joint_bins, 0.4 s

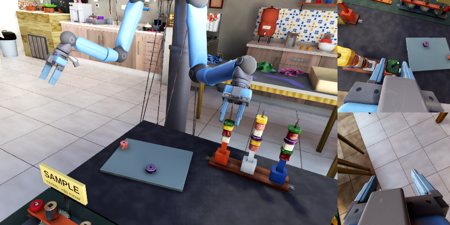R joints 0 17 99 0 -81 0, 651 -215 188, 58 0 -82, 0 -100 0, 94. L joints 68 9 109 31 -90 -46, 365 615 191, 62 17 -77, 25 -97 0, 45. Torso joints 698. Base. Camera 1034 890 536, -69 -58 -43, -66 75 6

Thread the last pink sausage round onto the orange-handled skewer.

128 128 128 128 128 128 255 141 110 157 134 112 124 116 128 128 128 128
